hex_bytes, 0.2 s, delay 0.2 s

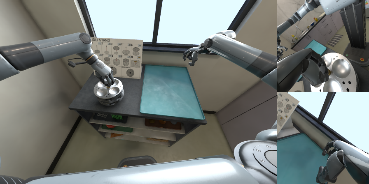R 347 366 582, -17 99 -2, -15 0 99, 22, tips 17 20 107, 26 73 109, 6 43 74, -13 40 67. L -191 398 403, -1 100 1, -93 -1 38, 23, tips 17 -26 123, 25 -65 124, 6 -66 124, -14 -42 56. Base. Head -5 50. Camera 545, 0 77 64, 100 0 0

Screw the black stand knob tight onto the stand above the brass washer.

800800800800800800C5180080080080080080080080080080080080080580080B8037FB86DE8C800800800800800800800800800800800800800800800800800
